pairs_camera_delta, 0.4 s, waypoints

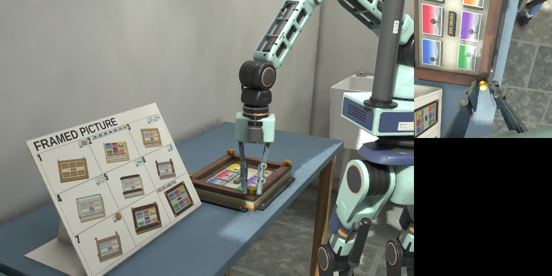R 115 119 1163, -2 96 29, 99 5 -9, 23. Base. Camera 516, 2 -96 -29

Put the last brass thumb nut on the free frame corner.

position x=+0 y=+0 z=+0 grip=+15 | base forward=+0 left=+0 turn_left=+0.0
